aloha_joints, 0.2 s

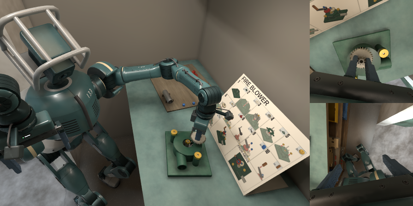R joints 151 52 -100 110 -39 112 -94, 277 -221 303, -1 0 -100, -35 -94 0, 110. L joints 104 33 -91 70 100 -101 -134, 556 219 125, -1 -1 -100, 15 -99 1, 21. Torso joints 251. Base. Camera 670 -288 733, -41 62 -67, 83 55 1
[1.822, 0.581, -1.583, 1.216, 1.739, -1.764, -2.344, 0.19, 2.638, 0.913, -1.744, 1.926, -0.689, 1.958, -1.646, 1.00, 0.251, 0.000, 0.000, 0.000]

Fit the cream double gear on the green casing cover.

[1.816, 0.591, -1.602, 1.234, 1.741, -1.739, -2.342, 0.00, 2.638, 0.915, -1.744, 1.931, -0.690, 1.955, -1.645, 1.00, 0.252, 0.000, 0.000, 0.000]
